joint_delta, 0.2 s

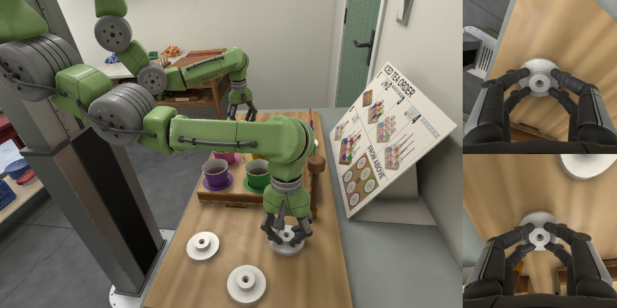R joints 2 14 30 43 147 105 -28, 568 -211 36, 0 0 -100, -99 11 0, 13, tips 18 -16 146, 18 14 146, -18 14 146, -18 -15 145. L joints 27 -17 30 85 41 -120 -136, 374 349 36, 0 0 -100, 87 50 0, 32, tips 19 24 147, 18 -24 147, -18 -24 147, -18 24 146. Torso joints 816. Base. Camera 579 -597 524, -23 80 -55, 97 20 -12

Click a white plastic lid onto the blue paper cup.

R499483530515482537483487t500507498i500493497m500492497r500508498 L500500500500500500500499t500500500i500500499m500500500r500500500 B500500500
